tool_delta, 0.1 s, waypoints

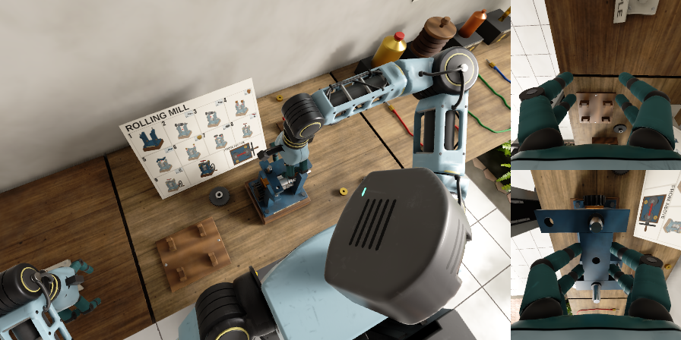R 107 653 308, 0 100 0, -43 0 90, 33, tips 18 -24 130, 19 25 131, -19 25 131, -19 -24 131. L -387 715 -5, 0 100 0, -44 0 90, 61, tips 19 39 131, 19 -39 131, -19 -39 131, -19 39 131. Base. Camera 915, 3 91 40, 100 -4 0

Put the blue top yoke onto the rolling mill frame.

R501497508500500500485t500531485i500455471m500454471r500545471 L500500500500500500501t500500500i500500500m500500499r500500500 B500500500
